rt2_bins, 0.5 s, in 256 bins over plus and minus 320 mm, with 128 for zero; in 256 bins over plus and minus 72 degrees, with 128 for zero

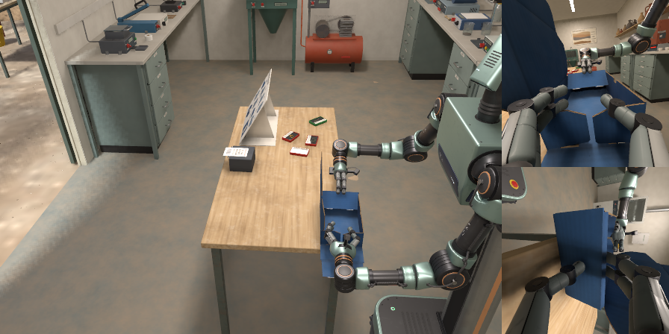R 436 -208 855, 3 92 -39, 0 39 92, 26, tips 0 -9 142, 12 33 148, -12 33 148. L 449 32 883, -3 -100 1, -99 3 -17, 48, tips 0 31 145, 12 -34 147, -12 -33 146. Base. Camera 624 1211 1955, 11 -82 -56, -99 -10 -4

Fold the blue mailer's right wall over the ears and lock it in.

0 128 128 126 128 128 128 235 128 130 127 128 126 127 128 126 127 128 128 128 128 128 128 151 128 128 128 128 128 128 128 128 128 128 128 128
